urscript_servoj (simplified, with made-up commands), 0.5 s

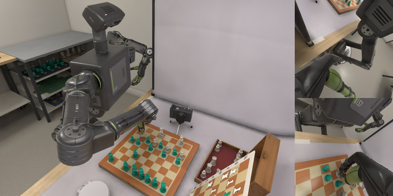R joints 94 58 -104 131 116 -57 -59, 263 -125 835, 1 0 -100, -50 86 0, 3, tips 15 37 124, 24 53 126, 6 56 126, -10 41 58, -22 41 52. L joints 85 137 -106 137 112 -99 -19, -16 346 856, -85 -20 -48, -49 63 60, 96, tips 15 12 123, 21 -106 124, 4 -106 125, -13 -107 122, -28 -104 102. Torso joints 314. Base. Camera 527 -740 1453, -30 78 -55, 94 35 -1
right: servoj([1.6459, 1.0179, -1.8227, 2.2853, 2.0199, -0.9988, -1.0359])
right: rq_move(247)
right: set_thumb([0.015, 0.037, 0.124])
right: set_index([0.024, 0.053, 0.126])
right: set_middle([0.006, 0.056, 0.126])
right: set_ring([-0.010, 0.041, 0.058])
right: set_little([-0.022, 0.041, 0.052])
left: servoj([1.4861, 2.3921, -1.8447, 2.3941, 1.9580, -1.7345, -0.3396])
left: rq_move(0)
left: set_thumb([0.015, 0.012, 0.123])
left: set_index([0.021, -0.106, 0.124])
left: set_middle([0.004, -0.106, 0.125])
left: set_ring([-0.013, -0.107, 0.122])
left: set_little([-0.028, -0.104, 0.102])
set_torso([0.314])
set_base([0.000, 0.000, 0.0000])

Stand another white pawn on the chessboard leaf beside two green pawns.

right: servoj([1.6202, 1.0135, -1.8340, 2.2780, 1.9923, -0.9816, -1.0414])
right: rq_move(255)
right: set_thumb([0.016, 0.043, 0.122])
right: set_index([0.023, 0.050, 0.124])
right: set_middle([0.006, 0.051, 0.123])
right: set_ring([-0.010, 0.042, 0.057])
right: set_little([-0.021, 0.040, 0.053])
set_base([0.000, 0.000, -0.0001])
